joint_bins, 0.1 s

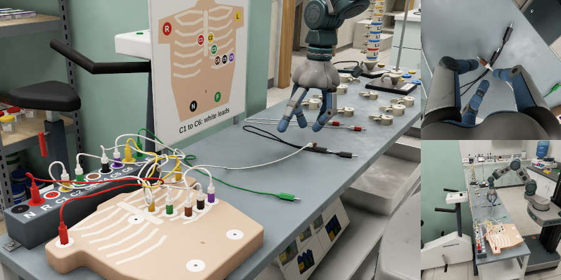R joints 70 -45 32 97 -7 53 -104, 495 -306 72, 0 8 -100, 10 99 8, 147, tips 0 -47 158, 18 0 157, 0 119 142, -18 0 157. Torso joints 549. Base. Camera 35 651 459, 58 -72 -39, -78 -63 0

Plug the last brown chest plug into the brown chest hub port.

128 129 132 129 126 122 130 233 128 128 128 128 128 128 128 128 128 128 128 128 128 128 128 128
